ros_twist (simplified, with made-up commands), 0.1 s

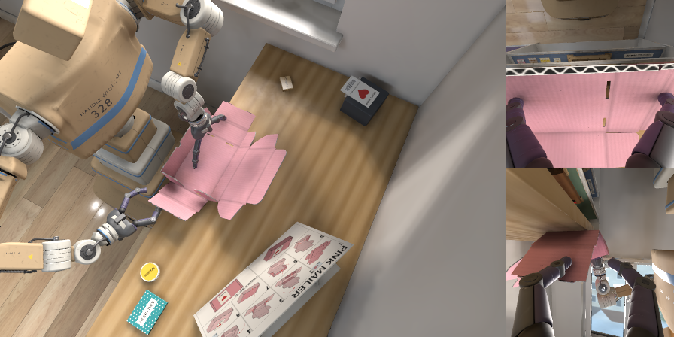R 343 -225 68, 22 92 -32, -97 24 3, 56, tips 0 -36 146, 0 36 146. L 393 48 -4, 20 -1 -98, 1 100 -1, 126, tips 0 102 126, 0 -103 128. Base. Camera 755 -367 1152, -15 32 -93, 89 45 1

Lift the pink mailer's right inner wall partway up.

right_twist: {linear: {x: 0.131, y: 0.133, z: 0.124}, angular: {x: -0.28, y: 0.09, z: 0.52}}
right_gripper: {position: 0.057}
right_thumb: {thumb_x: 0.000, thumb_y: 0.000, thumb_z: 0.000}
right_index: {index_x: 0.000, index_y: 0.000, index_z: 0.000}
left_twist: {linear: {x: 0.000, y: 0.000, z: 0.000}, angular: {x: 0.00, y: 0.00, z: 0.00}}
left_gripper: {position: 0.126}
left_thumb: {thumb_x: 0.000, thumb_y: 0.000, thumb_z: 0.000}
left_index: {index_x: 0.000, index_y: 0.000, index_z: 0.000}
cmd_vel: {linear: {x: 0.000, y: 0.000}, angular: {z: 0.00}}
